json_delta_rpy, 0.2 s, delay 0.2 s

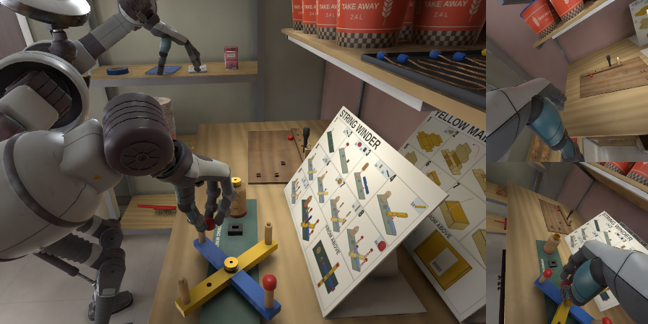R 382 -691 1044, 1 0 -100, 90 43 1, 12, tips 20 40 153, 34 72 154, 8 75 154. L 509 15 1203, 0 0 -100, -100 0 0, 119, tips 21 14 152, 30 -130 154, 6 -130 154. Camera 270 -1134 1406, 35 81 -47, 91 -41 -2

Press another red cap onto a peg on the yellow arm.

{"right": {"position": {"x": -22.6, "y": -23.1, "z": -6.0}, "rotation": {"roll": -0.1, "pitch": -0.2, "yaw": -0.4}, "grip": 0.00}}
